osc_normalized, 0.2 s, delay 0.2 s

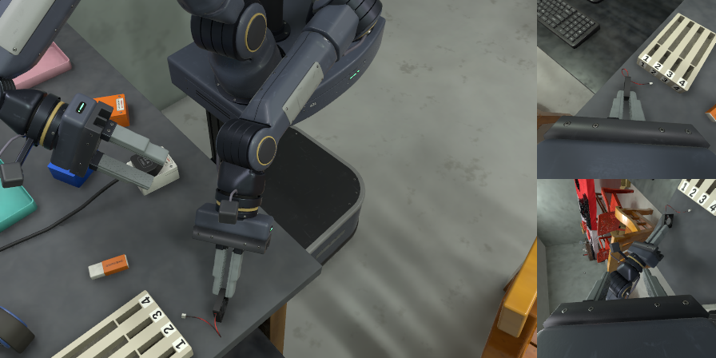R 254 -519 229, 73 50 -46, -37 -27 -89, 58. L 377 -513 39, 34 -57 -75, -86 -51 0, 9. Camera 667 -709 764, -43 43 -80, 71 71 0

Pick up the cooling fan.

[0.024, 0.019, -0.019, 0.000, 0.000, 0.000, -0.05, -0.005, -0.003, 0.076, -0.025, 0.015, -0.028, 1.00]
